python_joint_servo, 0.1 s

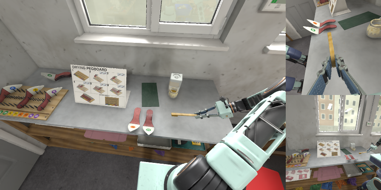R joints 49 67 7 76 30 79 28, 447 -183 82, 1 80 -60, 100 -1 1, 13. Torso joints 408. Base. Head 6 49. Camera -2 142 762, 66 7 -75, 10 -99 0
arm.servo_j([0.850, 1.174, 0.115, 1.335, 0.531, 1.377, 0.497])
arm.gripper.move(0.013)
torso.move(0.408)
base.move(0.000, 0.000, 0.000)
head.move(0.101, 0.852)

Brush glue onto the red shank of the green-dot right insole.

arm.servo_j([0.874, 1.238, 0.114, 1.284, 0.527, 1.423, 0.480])
arm.gripper.move(0.009)
head.move(0.098, 0.850)
